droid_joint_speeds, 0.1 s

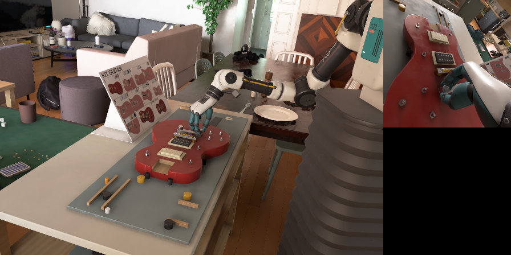R joints 8 26 93 44 -68 -31, 470 -329 79, -1 0 -100, 86 50 -1, 11, tips 15 33 124, 24 60 126, 5 59 125, -10 41 58, -22 41 53. Torso joints 444. Base. Camera 607 864 604, -8 -91 -40, -100 5 9

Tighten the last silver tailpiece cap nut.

[-0.15, -0.56, 0.15, -1.74, 0.12, 1.96, 1.00, 0.000, 0.000, 0.000, 0.000, 0.000, 0.000, 0.000, 0.000, 0.000, 0.001, 0.008, -0.011, -0.002, 0.007, -0.010, 0.000, 0.000, 0.000, 0.00]
